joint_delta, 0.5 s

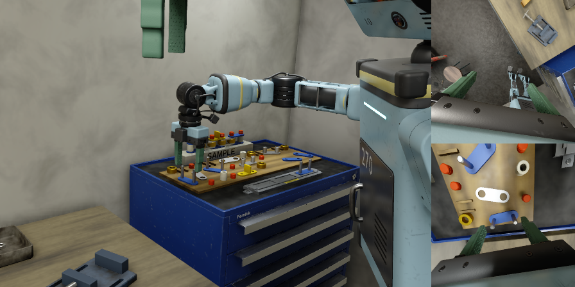R joints 95 49 -90 81 -92 88 -22, 522 -348 1026, 0 0 -100, -81 59 0, 75. L joints -19 146 40 67 135 -106 16, 440 362 1399, 0 0 -100, 0 -100 0, 110. Torso joints 515. Base. Camera 331 850 1418, 9 -96 -26, -99 -11 6

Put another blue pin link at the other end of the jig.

R481498496495492479498460 L500500500500500500500500 B500500500
